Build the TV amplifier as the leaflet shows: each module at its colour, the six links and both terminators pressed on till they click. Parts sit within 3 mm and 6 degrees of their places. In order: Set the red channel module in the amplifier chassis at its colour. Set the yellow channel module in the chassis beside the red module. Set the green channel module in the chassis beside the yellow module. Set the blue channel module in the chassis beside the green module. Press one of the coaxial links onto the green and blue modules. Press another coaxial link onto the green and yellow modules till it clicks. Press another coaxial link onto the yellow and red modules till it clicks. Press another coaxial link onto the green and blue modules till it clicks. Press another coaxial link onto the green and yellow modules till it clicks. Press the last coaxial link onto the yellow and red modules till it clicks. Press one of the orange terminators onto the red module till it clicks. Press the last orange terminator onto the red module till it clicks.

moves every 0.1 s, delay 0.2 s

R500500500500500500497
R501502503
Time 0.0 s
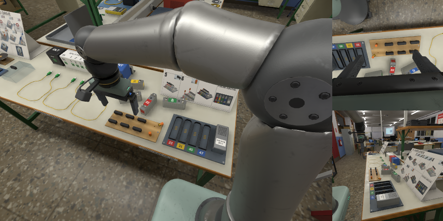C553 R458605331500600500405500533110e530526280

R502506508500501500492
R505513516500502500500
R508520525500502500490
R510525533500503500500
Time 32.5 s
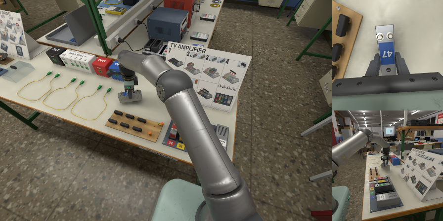C553 R448657394488599498480500598031e505572325

R544485474500487500500
R545485474499487500500
R543486473499487500500
R543486473500487499500
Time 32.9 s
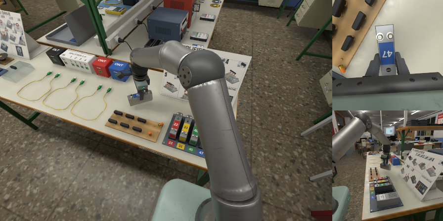C553 R466649384488599496462499593031e520554318

R544486474500487499500
R544486474499487500500
R545487474499486500500
R544486474500486500500
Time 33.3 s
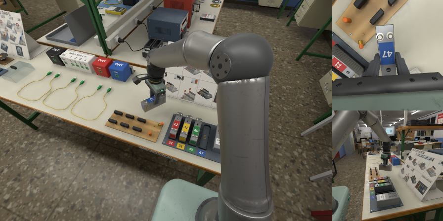C553 R485644372490599494445499583031e532541308

R544486474500487500500
R544486474499487499500
R544486474499487499500
R544486474500487500500
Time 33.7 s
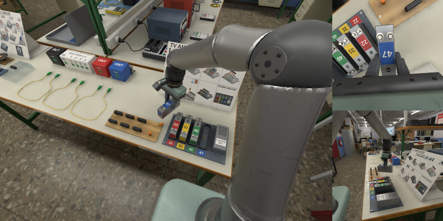C553 R505638361491599492428499570031e542532295

R544487474500487500500
R544489474499487500500
R544495474499487500500
R543505475500487499500
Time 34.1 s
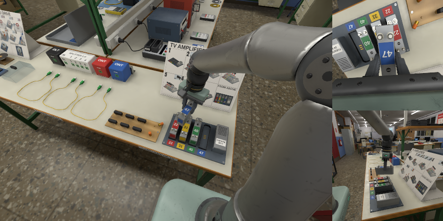C553 R527632347493599490414499552031e547524277

R535522480500489499500
R526536485500492500500
R514542492500496500500
R506540497e515510528
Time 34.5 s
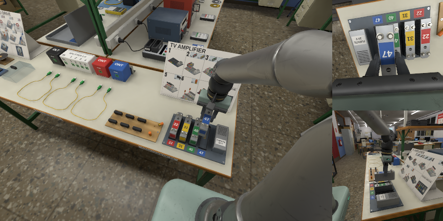C553 R542636338495599489407500537031e549523273

R501529500e512509523
R500517500500500500500
R499507499
hold
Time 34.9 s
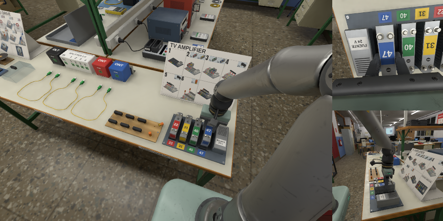C553 R546654336496599489406500534031e555527284

hold
hold
R500501500497500501500
R500504500494500502500
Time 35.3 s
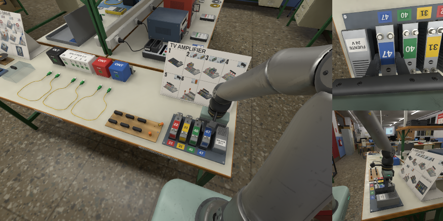C553 R546655336496599489406500534031e555527284

R500506500
R500506500
R500504501
R501502503
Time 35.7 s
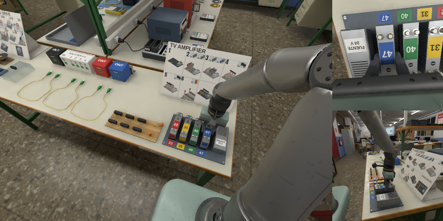C553 R546657336494598484406500534031e557529288

R501502502502500499500
R500504499504500498500
R500504499
R500503499502500500500
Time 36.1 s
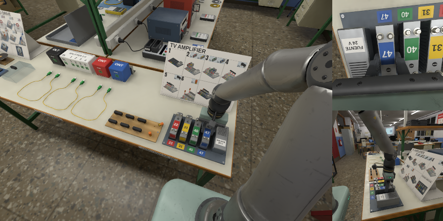C553 R546659336496599487406500533031e557529289

hold
hold
R500500500500500499500
hold
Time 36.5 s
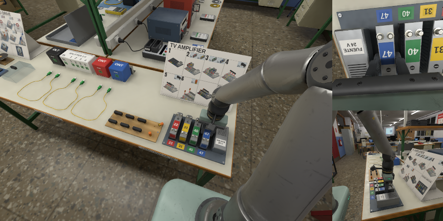C553 R546660336495599489406499533031e556529289

hold
R500500500500500500510
R500500500500500500508
hold
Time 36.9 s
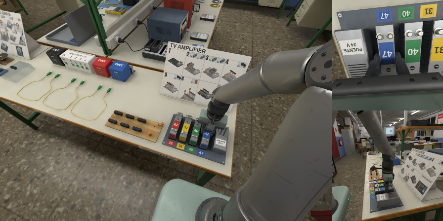C553 R546660336496599488406500533041e556529289

hold
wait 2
R500493500
R499485500
R495474501500503500500
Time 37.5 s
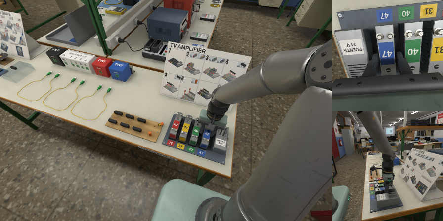C553 R546660336496599488406500533039e556529288

R488467504500507499497
R472473507501515498500
R458484511501523497500
R451495513500527497500
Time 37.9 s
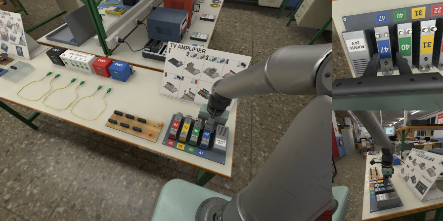C553 R542648337496599489409501541036e550525280

R450502513501528497500
R450506513502528498500
R450507513502528498497
R450507514501529498500
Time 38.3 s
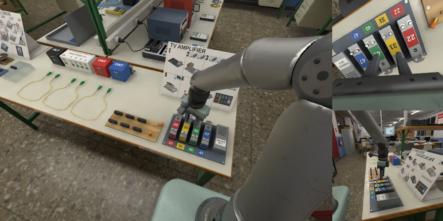C553 R523646342498600492429504570036e545526283

R450507514501529498500
R451507513502528498500
R451507513502528499500
R451507513502528499500
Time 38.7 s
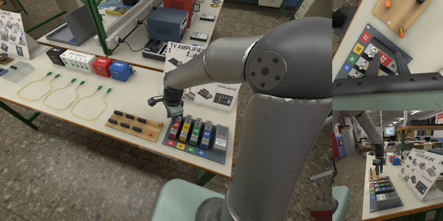C553 R501649348498600494465505594033e535530292

R451508513502528499497e470516514
R454509512502526499500e471516513
R461510511502523499500e472516510
R473510507502516500500
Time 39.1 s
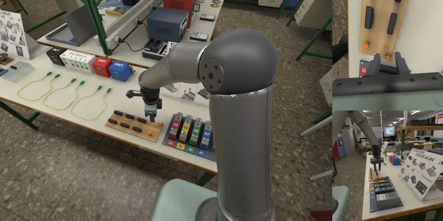C553 R479652353499600498507502600030e521536299

R485509503501509500500
R494505502
hold
R501500500
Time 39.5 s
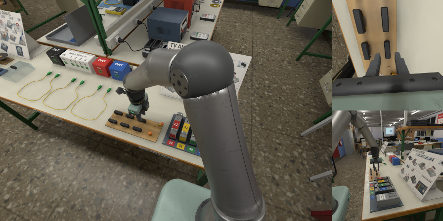C553 R466657357500600500533500594030e511542302

hold
hold
hold
R500504500500500500497
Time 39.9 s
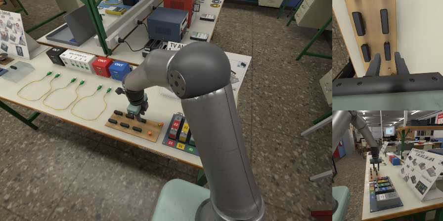C553 R466657357500600500533500594030e511542302

R500508500
R500514500
R501517500500501501500
R500515500
R500510500
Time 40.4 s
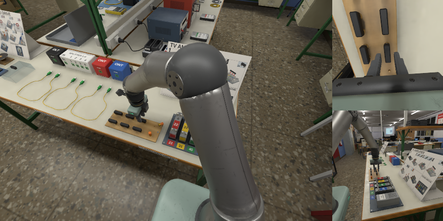C553 R466661357500600500533500594027e510544304

hold
R500501500
R500500500501500500473
hold
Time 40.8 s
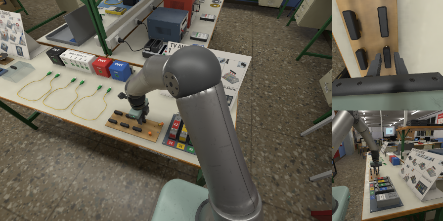C553 R466665357499600500534500594027e509546305

hold
hold
hold
hold
R500493500
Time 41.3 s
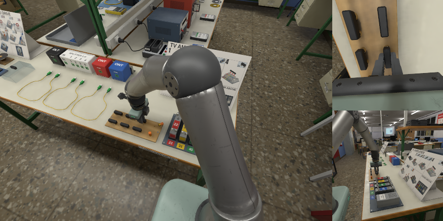C553 R466665357499600501534500594013e509545305

R502485499
R513476498
R526472497
R540474496
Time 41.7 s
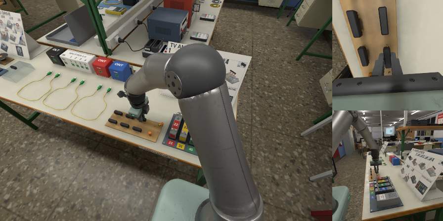C553 R467661356499600501534500594013e510544304

R548480495
R553485495
R554489494
R554490494
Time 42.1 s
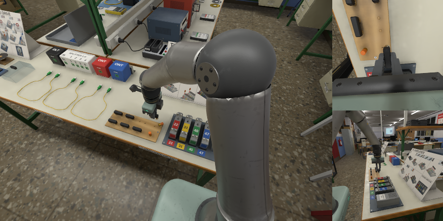C553 R486650355499600501534500594013e521535296

R554490494
R554490495
R554490495
R554491494
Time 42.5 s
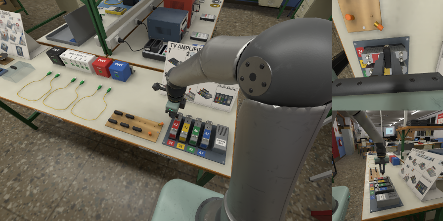C553 R510646352499600501534500594013e532528288

R554493494
R550499495
R543505496
R528510497
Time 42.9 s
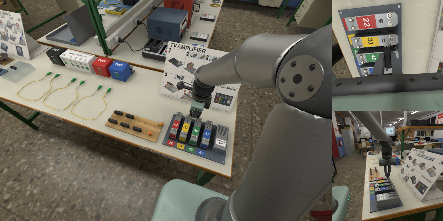C553 R534642350499600501534500594013e540525281

R513512498
R504508500
hold
hold
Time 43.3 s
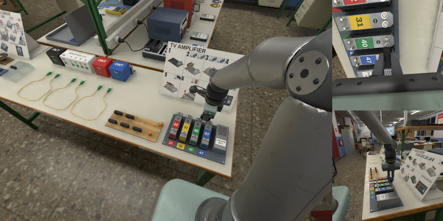C553 R544647349499600500534500594013e544525282

hold
R499504500
R499507500
R500508500
R500508500e504502506
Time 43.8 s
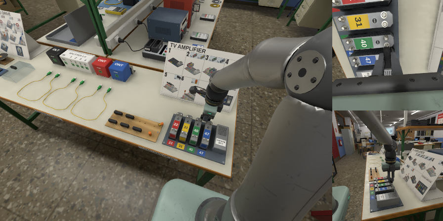C553 R544647349499600501534500594013e544526283

R500508500
R500509500
R500509500
R500510500
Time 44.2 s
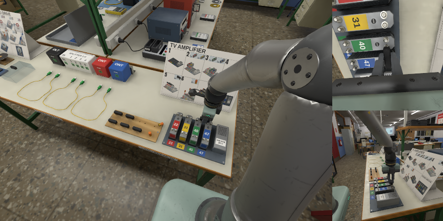C553 R544651349499600500534500594013e545527286

R499511500
hold
hold
R499506501
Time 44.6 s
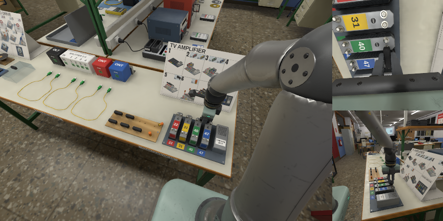C553 R544652349499600501534500594013e545527287

R499503500
R500501500
R500500501500499500510
R499499501500499500508
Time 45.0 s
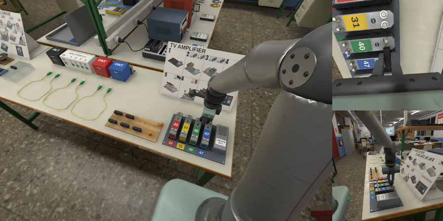C553 R544652349499600500534500594013e545527286

R499499500
hold
hold
hold
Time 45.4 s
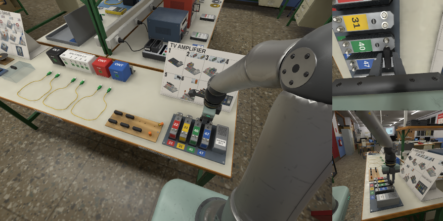C553 R544651349499600500533500594021e545527286

R500494500
R499487500
R489481501
R476478504
R463485506
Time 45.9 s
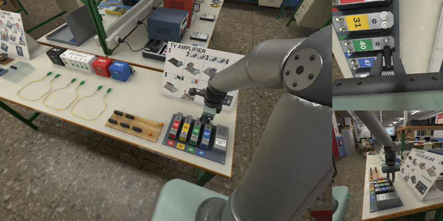C553 R544649349499600501533500594021e544526284

R453494507500500500503
R449501508
R449504508
R449505508
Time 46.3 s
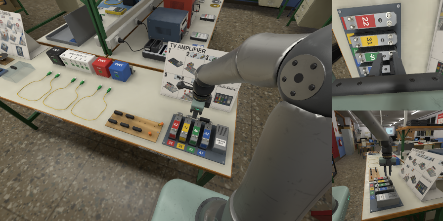C553 R528642351500600501533500594024e540525282

R449505507
R449505507
R448505508500500500503
R448505508
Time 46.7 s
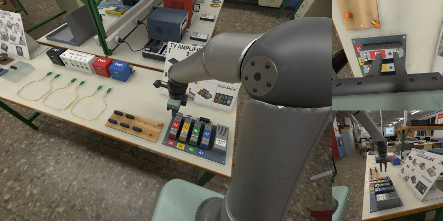C553 R506644354500600500533500594024e532529288

R449506507500500500504
R450506507
R449505508
R449507508e477519517
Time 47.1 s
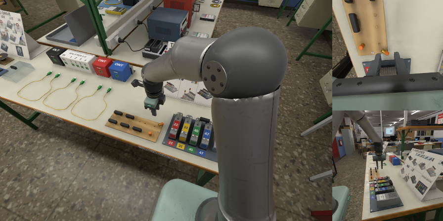C553 R480647358500600500533500594028e519536297

R451510507e476522517
R457514507
R464517505
R478517504
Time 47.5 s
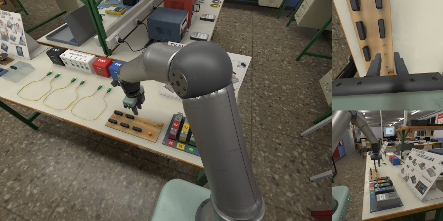C553 R460650361500600500533500594028e510543303

R491514502
R498507500
hold
hold
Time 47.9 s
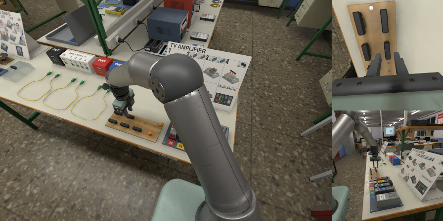C553 R450657363500600500533500594028e503550307

hold
R500504500
R501509500
R501515500499500500500
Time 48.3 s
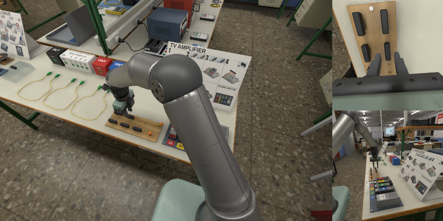C553 R450657363500600500533500594028e503550307

R501518500
R500515500
R500509500
R500504500
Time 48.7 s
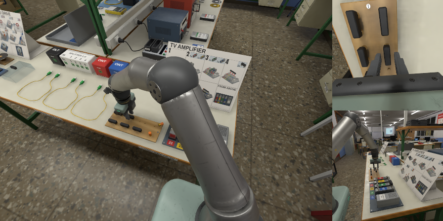C553 R450664362500600499533501594028e502553309

hold
R500500500
R500500500500500500472
R500500500
hold
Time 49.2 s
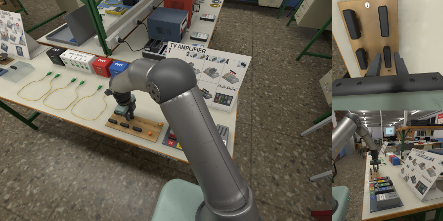C553 R450665363500600500533500594028e501554309

hold
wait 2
R500494500
R502488500
R513484499
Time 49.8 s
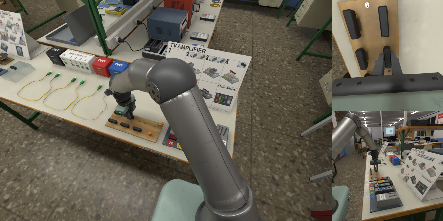C553 R450665363500600499533501594013e501554309

R527483497
R539482495
R546485494
R548488494
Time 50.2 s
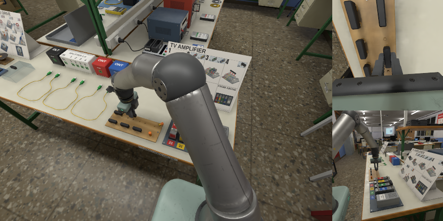C553 R458658362500600500533500594013e508546305

R548489495
R549489495e529482488
R549489494
R549489494
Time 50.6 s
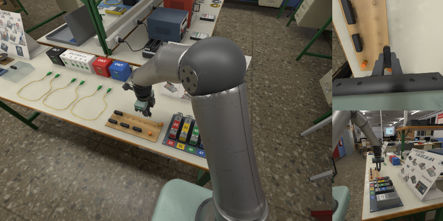C553 R477653359500600500533500594013e517539301

R548489494
R548489494
R548489494
R548489494
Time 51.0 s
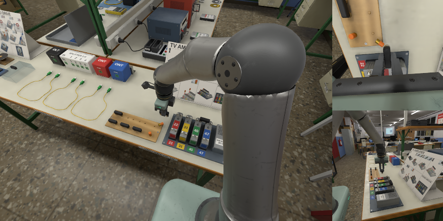C553 R501648357500600500533500594013e531531292

R548490495
R544493495
R538496495
R526500497
